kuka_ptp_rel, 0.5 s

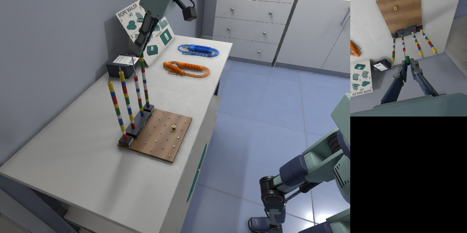R joints 54 34 51 95 136 -38 -151, 646 -183 1116, 48 -12 -87, 24 97 1, 12. Torso joints 421. Camera 482 362 1379, 9 -71 -70, -99 -11 -1

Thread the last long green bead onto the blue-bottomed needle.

PTP_REL {A1 -2.24, A2 6.42, A3 0.42, A4 -9.65, A5 -2.21, A6 -4.61, A7 -2.69}
GRIP(9.4)
